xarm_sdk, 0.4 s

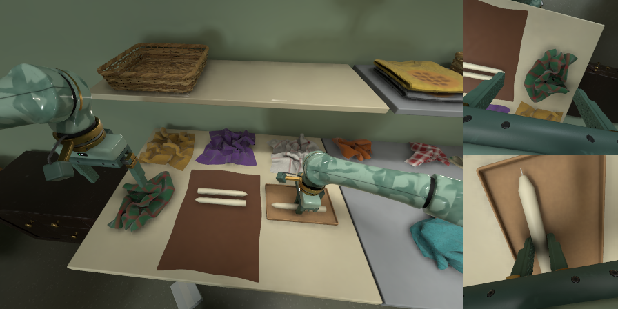R 460 -189 836, 0 0 -100, 100 1 0, 22. L 361 297 1065, 1 0 -100, 1 100 0, 110. Base. Head 6 46. Camera 136 8 1406, 69 7 -72, 10 -100 0
right.set_servo_cartesian([460.5, -189.4, 835.9, -180.0, 0.0, 90.7])
right.set_gripper_position(167)
left.set_servo_cartesian([361.1, 297.1, 1064.9, 179.9, 0.5, 179.6])
left.set_gripper_position(850)
base.move(0.0, 0.0, 0.0)
head.move(5.6, 45.8)

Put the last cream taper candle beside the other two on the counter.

right.set_servo_cartesian([460.2, -188.4, 842.6, -179.8, 0.0, 90.7])
right.set_gripper_position(138)
